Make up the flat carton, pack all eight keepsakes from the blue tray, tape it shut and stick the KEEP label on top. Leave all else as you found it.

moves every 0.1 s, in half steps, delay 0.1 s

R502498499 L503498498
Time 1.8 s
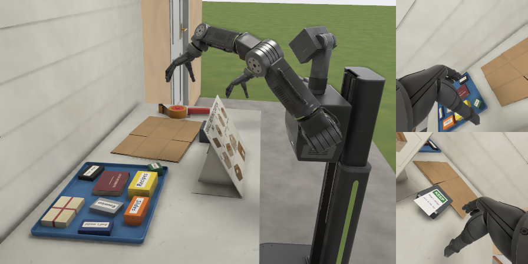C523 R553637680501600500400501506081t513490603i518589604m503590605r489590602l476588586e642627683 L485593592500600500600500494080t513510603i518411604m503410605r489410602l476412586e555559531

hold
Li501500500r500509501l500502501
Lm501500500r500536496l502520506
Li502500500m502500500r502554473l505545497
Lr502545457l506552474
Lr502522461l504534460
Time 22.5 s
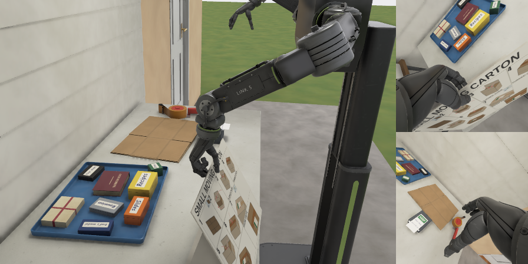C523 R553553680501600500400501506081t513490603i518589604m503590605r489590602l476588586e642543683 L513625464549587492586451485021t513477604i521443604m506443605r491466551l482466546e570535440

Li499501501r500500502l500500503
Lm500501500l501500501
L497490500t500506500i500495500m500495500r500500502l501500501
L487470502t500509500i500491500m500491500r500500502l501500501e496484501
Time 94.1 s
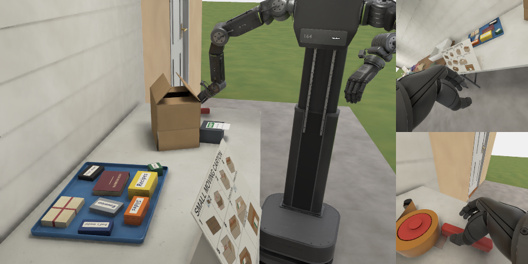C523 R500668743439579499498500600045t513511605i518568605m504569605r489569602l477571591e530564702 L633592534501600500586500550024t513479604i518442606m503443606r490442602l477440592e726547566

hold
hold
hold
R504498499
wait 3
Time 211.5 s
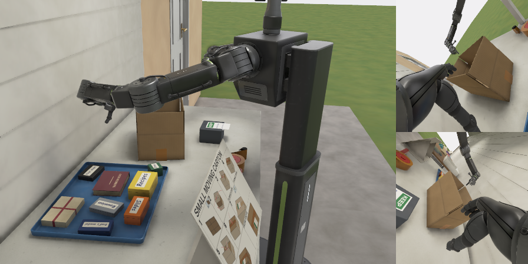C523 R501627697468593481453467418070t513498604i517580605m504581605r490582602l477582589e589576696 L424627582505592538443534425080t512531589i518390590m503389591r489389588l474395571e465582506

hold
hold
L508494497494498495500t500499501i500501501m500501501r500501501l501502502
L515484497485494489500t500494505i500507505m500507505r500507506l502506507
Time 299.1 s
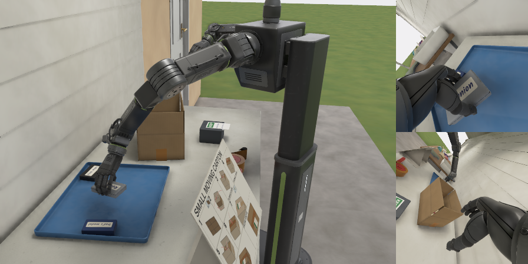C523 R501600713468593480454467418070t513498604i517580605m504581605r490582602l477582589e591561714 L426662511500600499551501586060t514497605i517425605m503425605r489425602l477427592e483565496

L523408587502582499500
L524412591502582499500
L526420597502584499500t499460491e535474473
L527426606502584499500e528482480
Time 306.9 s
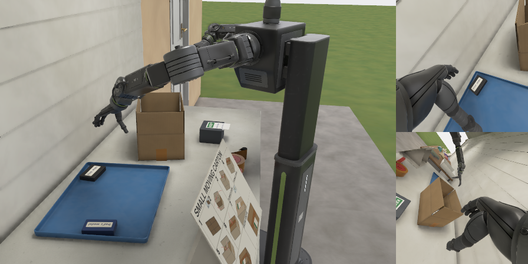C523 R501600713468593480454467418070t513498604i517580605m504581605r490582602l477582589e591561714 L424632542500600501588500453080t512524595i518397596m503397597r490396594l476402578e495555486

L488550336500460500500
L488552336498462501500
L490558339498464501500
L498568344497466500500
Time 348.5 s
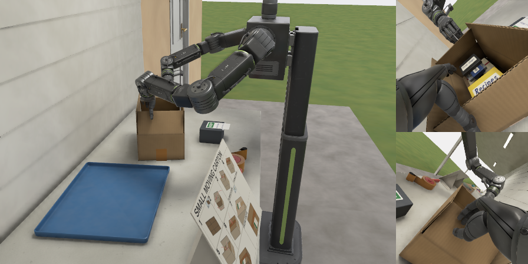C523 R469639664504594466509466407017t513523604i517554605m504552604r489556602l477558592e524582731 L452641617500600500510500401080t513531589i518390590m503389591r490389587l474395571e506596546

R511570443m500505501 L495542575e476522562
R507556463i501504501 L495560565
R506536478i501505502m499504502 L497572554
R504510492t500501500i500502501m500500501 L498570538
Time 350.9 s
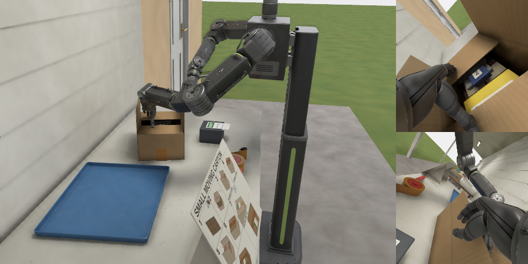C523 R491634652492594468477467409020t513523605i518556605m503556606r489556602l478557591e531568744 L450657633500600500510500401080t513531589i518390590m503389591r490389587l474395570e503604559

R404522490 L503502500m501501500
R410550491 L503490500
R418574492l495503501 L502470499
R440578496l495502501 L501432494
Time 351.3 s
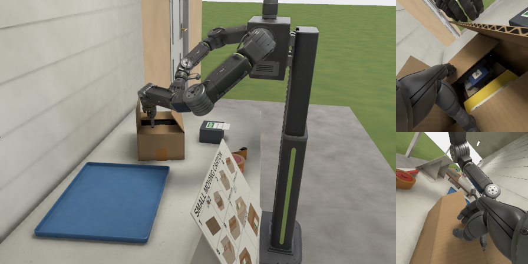C523 R477637651492594467477466409020t513523605i518556605m503556606r490555602l480557591e528576739 L450657633500600500510500401080t512531589i518390590m503389590r490389587l474395570e503604559

R464566499l498500500 L501392487500498500500t500500499
R484542499l500499500 L502356479502494499500m500499500
R495526496t498499500 L503344473502488499500
R498516497t497498500 L490374475503484500500m499499500e487450468
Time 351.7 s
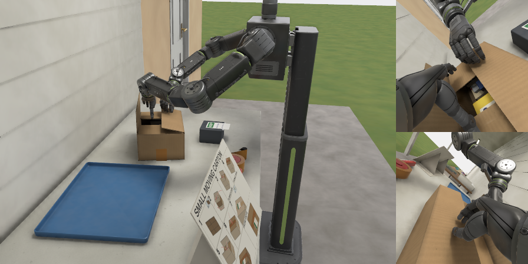C523 R469648650492594467477466409019t515524604i518556605m503556606r490556602l476558592e526586731 L450639631500600500512500401080t512531589i518390590m504390591r490389587l474395570e501596553

L464418481504480499500t501500500
Rt496498500 L408460492504476499500
Rt495497501 L361484502506474501500
L357502507506474501500
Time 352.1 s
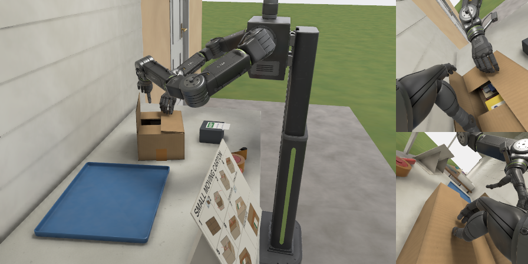C523 R469649650491594467477466409019t515524604i518556605m503556606r490556602l477558592e526587731 L442625628500600503524503403080t513531589i518390590m503389591r490389587l474395570e497591555

Rt495497501 L386518506504478502500
Rt494496501 L432550502502484503500
Rt494495501 L476576500
Rt493495501 L528570502
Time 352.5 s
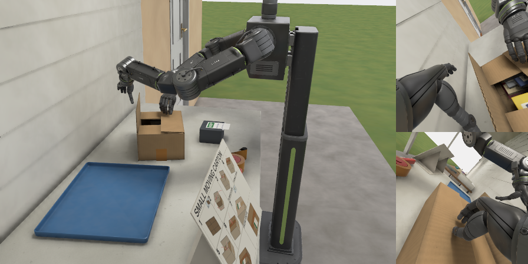C523 R468650650492594467476466409018t514525604i518556605m503556606r490556602l477558592e526587731 L424630629500600505535505406080t513531589i518390590m503389591r490389587l474395570e493592566

Rt494494500 L572546507
L597532509e542530438
Rt494494500 L603538510
Rt494493501 L596558510
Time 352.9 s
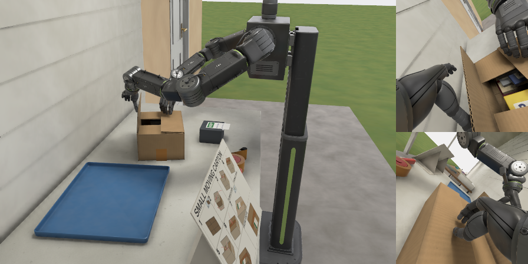C523 R468650650492594467476466409019t513525604i518556605m503556606r490556602l477558592e526587731 L434638630497600505536505407080t509531588i518390590m503389591r490389587l474395570e499597558

L582574508t506501501
L561582506t508501501
Rt496493501 L540578504
Rt496492501 L523562501
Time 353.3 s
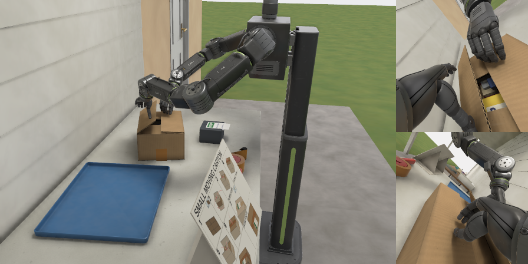C523 R469649650491594467477466409019t511524604i518556605m503556606r490556602l477558592e526587731 L446648631498600504535504407080t511532589i518390590m503389591r490389587l474395570e505602554

R502500499 L513542501t505500500
R503482500t496492501 L507508500
R503460500 L504474499
R502426503t497492501 L503430498
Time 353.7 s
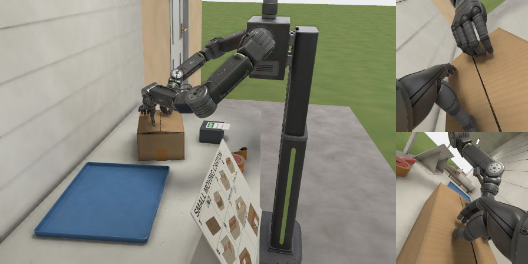C523 R468648650492594467476466409021t511523604i518556605m503556606r490556602l477558592e526585732 L448654632498600504535504406080t512532589i518390590m503389591r490389587l474395570e506603554

R502402506t498494501 L504396495t505500500
R503392518t499497500 L504372485
R503396528t501500500 L506370474
R503418532t502504499 L505388466
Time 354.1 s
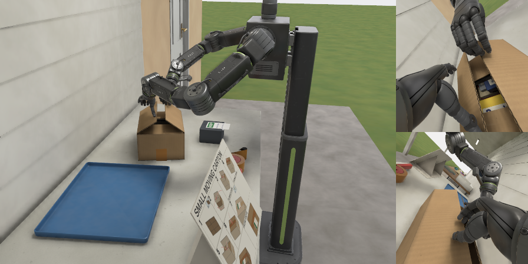C523 R468633652491594467477466409027t509517605i518556605m503556606r490556602l477558592e526574737 L448637630498600505536505407080t516532589i518390590m503389591r490389587l474395570e504597549

R501442529t503506499 L505416469t497500500
R501468519 L505450479t496500500
hold
L502492496
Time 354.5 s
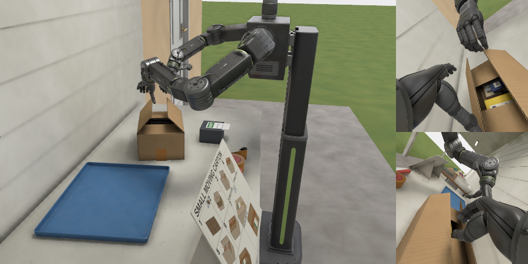C523 R468624656491594467477466409022t512522604i518556605m503556606r490556602l477558592e527569740 L449624626498600505536505407080t514532589i518390590m503389591r490389587l474395570e504593545

hold
hold
hold
Lt500498502i500502503m500501501r500500501
Lt500492507i500509508m500506505r500503503l500501501
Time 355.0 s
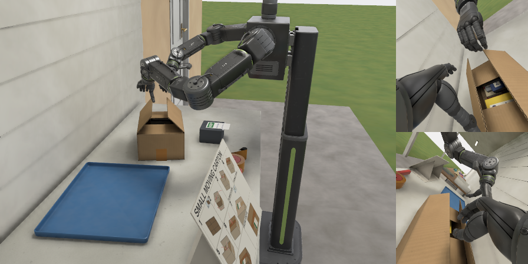C523 R468624656491594467477466409021t512522604i518556605m503556606r490556602l477558592e527569740 L449624625498600505536505407080t513531589i518390590m503389591r490389587l474395570e504593545

Lt501486511i500516512m500514510r500510509l501505506
Lt502483512i500517511m500516511r500513510l502511511
Lt502486508i500513507m500511508r500514510l501512511
Lm500510505
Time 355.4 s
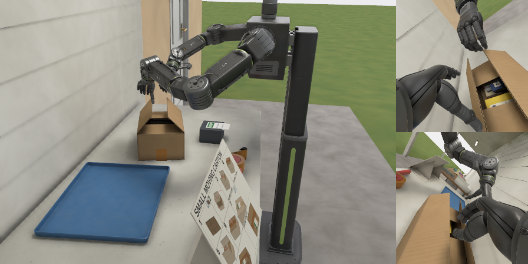C523 R468624656491594467477466409021t512522604i518556605m503556606r490556602l477558592e527569740 L449624625498600505536505407080t515515602i518407603m503404602r490401598l476405580e504593545

Lt498496502m500506503r500508504
Ll501504503
B499500501
B492499508
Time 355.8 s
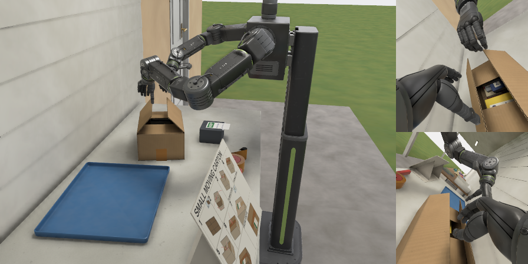C523 R468624656491594467477466409021t512522604i518556605m503556606r490556602l477558592e527569740 L449624625498600505536505407080t513510603i518410604m503410605r490409602l476411585e504593545

B479496522
B465492538
B453490550
B445488558
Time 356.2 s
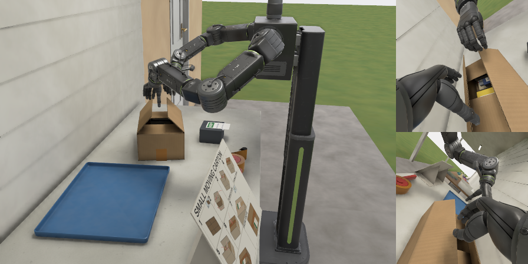C523 R479624644495594466486466407021t512522604i518556605m503556606r490556602l477558592e531569733 L463624611498600505545505411080t513510603i518410604m503410605r490409602l477412586e527592536

B441487562
B443487561
B449489555
B459491545
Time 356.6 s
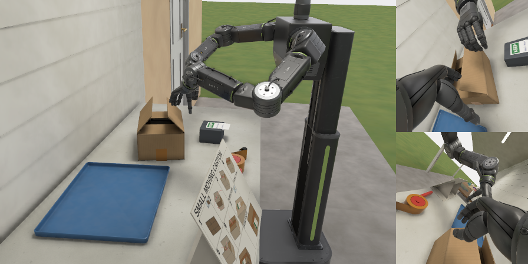C523 R502624626500594466501466406021t512522604i518556605m503556606r490556602l477558592e537569724 L491624592497600504558506419080t513511603i518410604m503410605r490409602l477412586e560593529

B471494531
L496502501 B486497515
hold
R496502501
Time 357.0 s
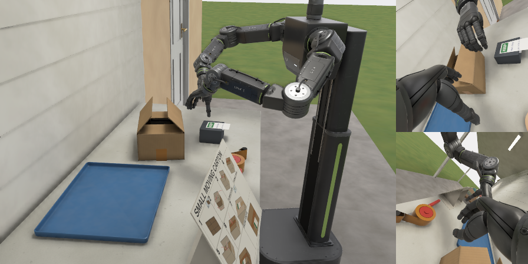C523 R513624620502594466508466406021t512522604i518556605m503556606r490556602l477558592e541570718 L505624585496600504564506424080t513511603i518410604m503410605r490409602l477412586e583593528

hold
hold
hold
hold
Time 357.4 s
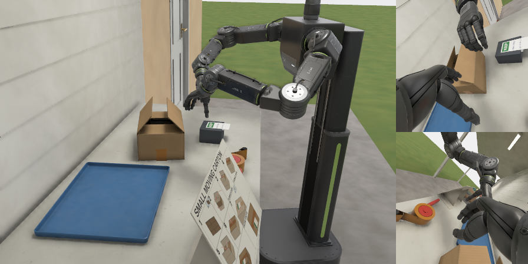C523 R512624620503594466508466406021t512522604i518556605m503556606r490556602l477558592e541569719 L504624585497600504564505424080t513511603i518410604m503410605r490409602l477412586e583593527

hold
hold
hold
hold
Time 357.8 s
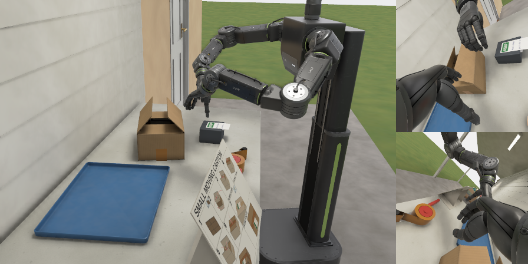C523 R512624620503594466508466406021t512522604i518556605m503556606r490556602l477558592e541569719 L504624585497600504564505424080t513511603i518410604m503410605r490409602l477412586e582593527

hold
hold
R508500497499496506500t501494500i500506500m500506499r500507500l500507500 L509506491503496498500t500490501i500510501m500506500r500507501l500504502
R514502492497490512500t501488500i500512500m500512499r500510500l500511500 L518518477506490495500t500484501i500516501m500511500r500513501l500508504
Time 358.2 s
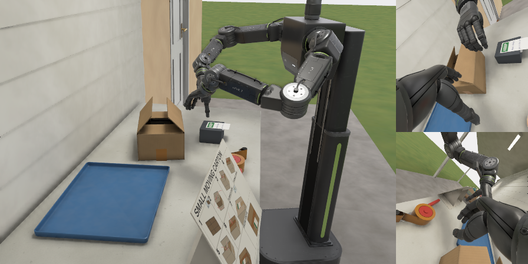C523 R512624620502594466508466406023t512522604i518557605m503557605r489557602l477559592e541569719 L504624584497600504565505424080t513509604i518413604m503411605r490411602l477413586e583593527

R530504483493480525500t500484500i500516500m500515500r500516500l500517500 L537536451514480492500t500485501i500515501m500512500r500513500l500508504
R545506477491470536500t500487500i500512500m500512500l501511500 L555554429521470488500t500488500i500513500m500512500r500511500
R555508470490464544500m500507500r500508500 L567566412528464485500t500495500i500506500m500512500r500511500l500507503
R561510468488460548500l500501500 L573574403530460483500t500495500i500505500m500510500r500505500l500511502
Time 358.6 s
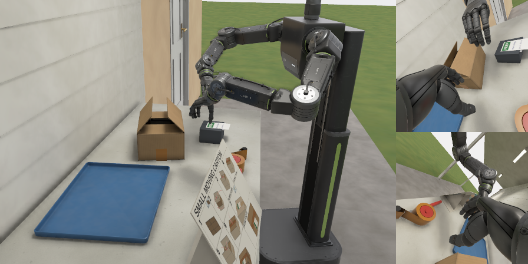C523 R518625616491592462528465410054t513506604i518572605m503572605r489573602l477575592e541572719 L512632575502599515575509435051t513492605i518431605m503427605r490426602l477421590e595593521

R561512466487458551500 L573576400532458482500t500496500i500503500m500505500r500505500l500509501
R560512467487458551500 L572578399529458482500m500500499r500504500l500506500
R558512468487458551500l500501500 L573578400529458482500t501484498i500509499m500503499
R559512470487458551500 L575580399529458482500t500499500i500501500m500501500
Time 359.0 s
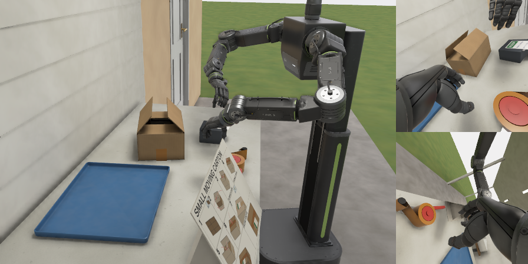C523 R527627610475584451557472423056t513505604i518573605m503573605r489574602l477575592e542575717 L524645559506594533589510456040t513486604i518435605m503432605r490432602l477431592e611590514

R559514470486458549500 L575580399530458481500t501488498i500506499m500506500
R559512470486458549500 L575580399530458481500t499507501i500496501m500500501
R557512469486460549500 L575578402529458482500
R553512471488462548500 L572572409527460483500
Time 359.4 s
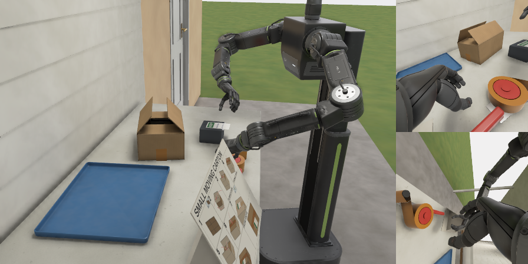C523 R536629604466571438580487441056t513505604i518573605m503573605r489574602l477576591e542579714 L536658543505586551598506480037t513485605i518435606m503434605r490433602l477431592e622589513

R544510478491468539500 L561558427522468486500
R532506487494478526500 L543542450515478489500
R518504494496488515500 L523522474508488494500e505508504
R509500499497494507500 L510508490
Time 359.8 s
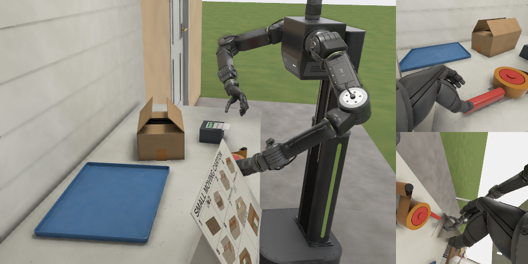C523 R542630601463562430589500454056t513505604i518573605m503573605r489574602l477576591e541581712 L544666532502580560600501496042t512488605i518434606m503433606r490433602l477431592e627592515

hold
hold
hold
L503516510t500499500i500501500m500501500r500502500l500502500
L503532518t501494499i500504499m500502499
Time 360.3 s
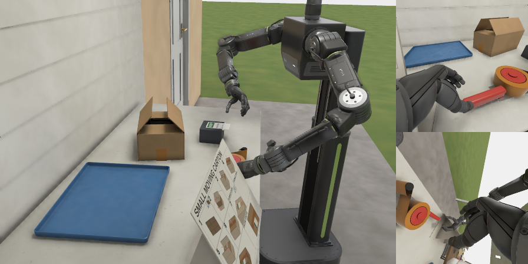C523 R542630601464561430589501455056t513505604i518573605m503573605r489574602l477576591e541581712 L544666532502580561600500496042t512488605i518434606m503433606r490433602l477431592e627592515

L502548526t500498500i500502500m500502500
L500554527
L502554526i500499500
L502548523t500501500
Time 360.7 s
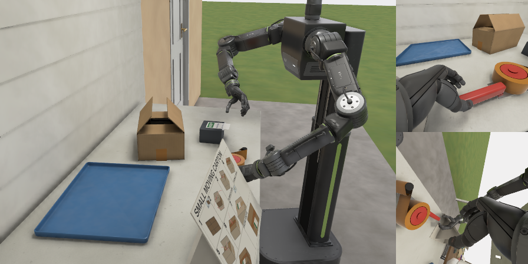C523 R542630601464561430589501455056t513505604i518573605m503573605r489574602l477576591e541581712 L544674536502579561600500496037t512486605i518436606m503435605r490435602l477433592e626599519

L503532518
hold
hold
Lt500497500i500503500m500503500r500503500l500503500
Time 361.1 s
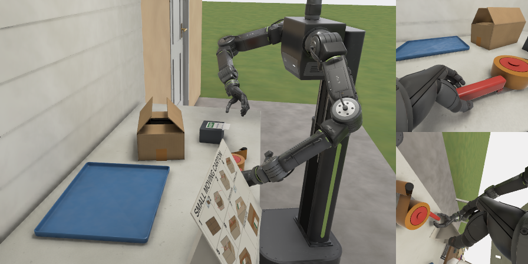C523 R542630601464561430589501455056t513505604i518573605m503573605r489574602l477576591e541581712 L544680538502579561600500496038t512486605i518435605m503435605r490435602l477433592e625603521

Lt500495500i500505500m500505500r500505500l500506500
L501498502t500495500m500505500r500505500
Lt500495500i500505500m500506500r500506500l500505500
Lt500495500i500505500m500506500r500506500l500505500
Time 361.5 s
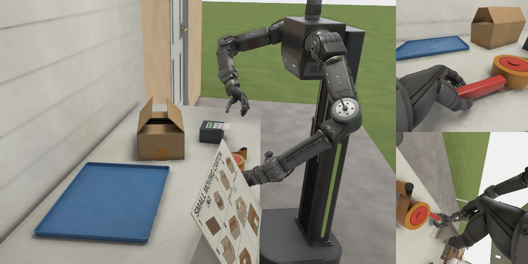C523 R542630601464561430589501455056t513505604i518573605m503573605r489574602l477576591e541581712 L544680538502580561600500496029t512482605i518440605m503440605r490440602l477438592e625603521

Lt500495500i500505500m500506500r500506500l500505500
Lt500495500i500505500m500506500r500506500l500505500
Lt500495500i500505500m500506500r500506500l500505500
Lt500500499i500505500m500500499r500501499l500505500
